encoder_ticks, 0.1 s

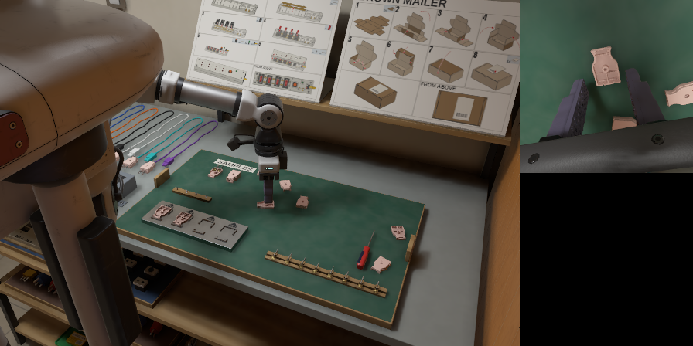R joints -40 100 102 107 83 75 -2, 712 -98 859, 0 0 -100, 89 45 0, 40. Torso joints 633. Base. Camera -130 -481 1505, 76 37 -54, 43 -90 0
1589,3190,3213,3269,2997,2902,2026,40,633,0,0,2048

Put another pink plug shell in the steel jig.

1590,3185,3218,3268,3002,2898,2031,40,633,0,0,2048
